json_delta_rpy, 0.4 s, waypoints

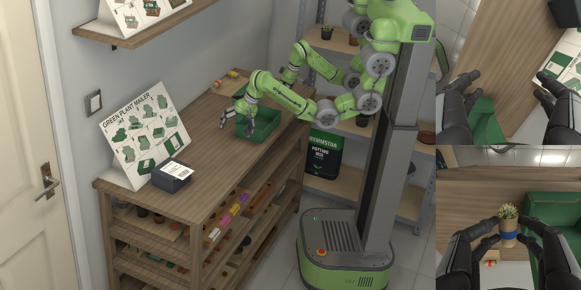R 391 -163 121, 26 -12 -96, 41 91 0, 29, tips 18 -23 146, 18 22 146, -18 23 146, -18 -23 146. L 611 193 142, 37 -7 -92, 93 6 37, 96, tips 18 56 147, 18 -56 147, -18 -55 147, -18 56 146. Base. Camera 653 2104 1306, 1 -84 -55, -100 -3 2

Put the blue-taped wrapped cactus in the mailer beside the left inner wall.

{"right": {"position": {"x": 28.9, "y": 118.1, "z": -2.4}, "rotation": {"roll": 7.7, "pitch": -2.8, "yaw": -2.1}, "grip": 0.11, "thumb": {"thumb_x": 0.0, "thumb_y": 9.3, "thumb_z": -2.8}, "index": {"index_x": 0.0, "index_y": -13.2, "index_z": -4.5}, "middle": {"middle_x": 0.0, "middle_y": -12.5, "middle_z": -3.7}, "ring": {"ring_x": 0.0, "ring_y": 13.2, "ring_z": -3.7}}, "left": {"position": {"x": 0.9, "y": -0.1, "z": -0.5}, "thumb": {"thumb_x": 0.0, "thumb_y": 0.1, "thumb_z": 0.0}, "index": {"index_x": 0.0, "index_y": 0.1, "index_z": 0.1}, "middle": {"middle_x": 0.0, "middle_y": -1.2, "middle_z": 0.0}, "ring": {"ring_x": 0.0, "ring_y": 0.1, "ring_z": -0.1}}, "base": {"forward": 0.0, "left": 0.1, "turn_left": 0.0}}
